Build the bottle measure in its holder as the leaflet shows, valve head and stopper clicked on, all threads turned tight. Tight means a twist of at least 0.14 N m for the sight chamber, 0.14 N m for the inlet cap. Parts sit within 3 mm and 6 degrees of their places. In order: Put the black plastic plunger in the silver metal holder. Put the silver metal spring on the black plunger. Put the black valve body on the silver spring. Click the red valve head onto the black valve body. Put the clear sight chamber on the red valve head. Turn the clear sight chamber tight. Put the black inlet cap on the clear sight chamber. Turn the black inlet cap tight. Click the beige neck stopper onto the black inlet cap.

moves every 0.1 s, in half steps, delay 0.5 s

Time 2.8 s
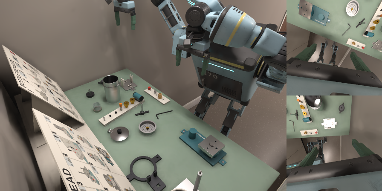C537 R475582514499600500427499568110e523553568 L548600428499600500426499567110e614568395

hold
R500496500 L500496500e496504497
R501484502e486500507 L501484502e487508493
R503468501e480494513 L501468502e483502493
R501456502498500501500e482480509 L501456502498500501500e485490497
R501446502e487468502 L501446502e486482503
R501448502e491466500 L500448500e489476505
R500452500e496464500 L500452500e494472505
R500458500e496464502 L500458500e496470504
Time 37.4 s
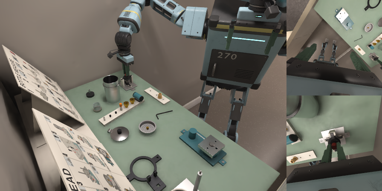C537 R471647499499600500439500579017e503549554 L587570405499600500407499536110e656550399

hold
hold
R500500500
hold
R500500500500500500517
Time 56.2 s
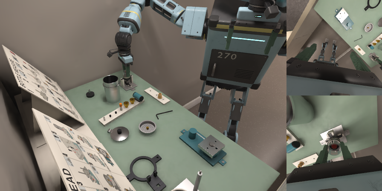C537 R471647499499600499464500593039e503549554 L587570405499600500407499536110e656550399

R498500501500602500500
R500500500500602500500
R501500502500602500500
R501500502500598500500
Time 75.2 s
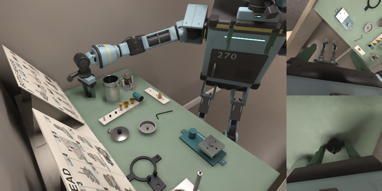C537 R418665475500600500425500566064e487607509 L587570405499600500407499536110e656550399

hold
R500474500
R503446501500498500500
R514424506500494500500
R528420515500486500500
R547432526498470501500e495460597
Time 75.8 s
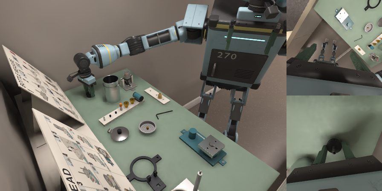C537 R418665475500600500425500566047e487607509 L587570405499600500407499536110e656550399

R564450533499456498500e504432614
R575460538499446498500
R582464537499436498500
R588468536500428496500e531360570
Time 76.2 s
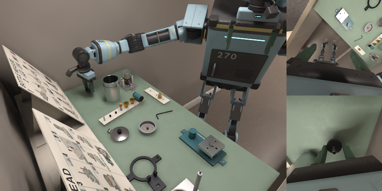C537 R419655475499600500424500565047e486604514 L587570405499600500407499536110e656550399

R592470541500424496500e542380561
R595474546498422496500
R596480548499418498500
R589488542499420498500
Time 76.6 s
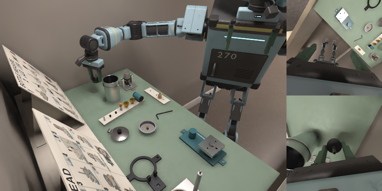C537 R431643482498600500408498539047e486589537 L587570405499600500407499536110e656550399

R576498535501424497500
R558506526501436497500
R540510518500454500500
R523508511500474500500
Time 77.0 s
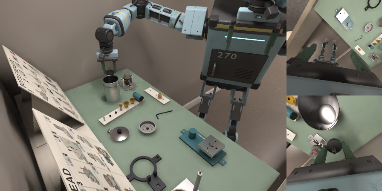C537 R452636490499600500401499483047e495562551 L587570405499600500407499536110e656550399

hold
R500500500499498498500
hold
R500500500
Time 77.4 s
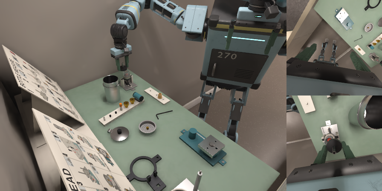C537 R468636498499600500425499433047e504553560 L587570405499600500407499536110e656550399

R500504500
R500512500
R500520500
R500520500
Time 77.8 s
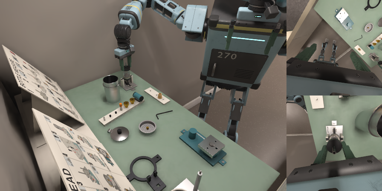C537 R471637499500600500434499425047e506552562 L587570405499600500407499536110e656550399

R500516500501500502500
R500510500
R500506500
hold
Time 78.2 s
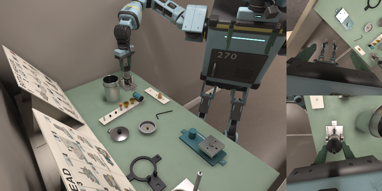C537 R472638499500600499434500425047e505553561 L587570405499600500407499536110e656550399

hold
R500504500499530498500
R500504500499564498500
R500504500500586500500
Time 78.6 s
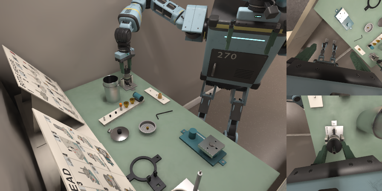C537 R471641499499600500434499425047e504554561 L587570405499600500407499536110e656550399

R500504500500596500500
R500504500500600500500
R500504500500602500500
R500504500500604500500
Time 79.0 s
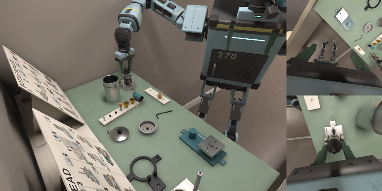C537 R471641499499600499423499436047e504553560 L587570405499600500407499536110e656550399

R500504500500604500500
R500504500500602500500
R500504500500602500500
R498504501500602500500
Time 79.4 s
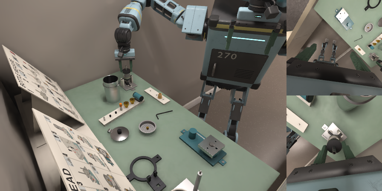C537 R471641499499600500400499503047e505550559 L587570405499600500407499536110e656550399

R498504501500602500500
R499504503501602502500
R499504503501604502500
R500504500500604500500
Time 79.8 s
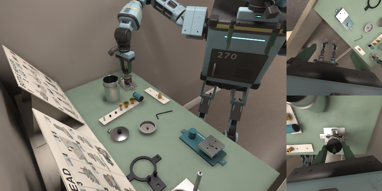C537 R472641499500600500430500572047e505547556 L587570405499600500407499536110e656550399

R499504503500602500500
R499504503500602500500
R499504503500604500500
R499502503502602499500
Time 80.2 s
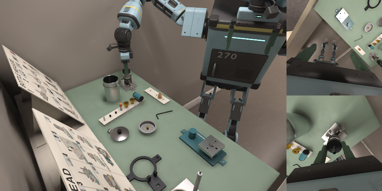C537 R471642499499600500499500600047e505542552 L587570405499600500407499536110e656550399

R499502503502600499500
R501502502503582501500
R501502502501556502500
R501502502500530500500
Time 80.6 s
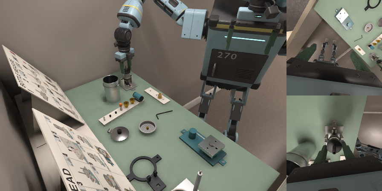C537 R471642499500600499569501572047e506537547 L587570405499600500407499536110e656550399

hold
hold
hold
R498502501502498499512
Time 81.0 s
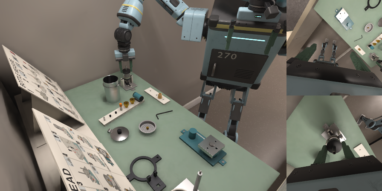C537 R471642499499600499599501515047e507532539 L587570405499600500407499536110e656550399

R498502501502490499500
R500502500500462500500e497506508
R500500500498434501500
R500500500500414500500
R500500500500402500500
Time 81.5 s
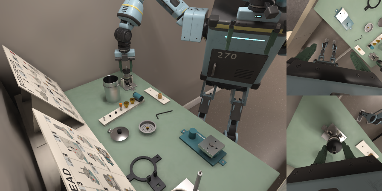C537 R472642499499600499600501506047e508531538 L587570405499600500407499536110e656550399

R500500500500396500500
R500500500500394500500
R500500500500396500500
R500500500500396500500
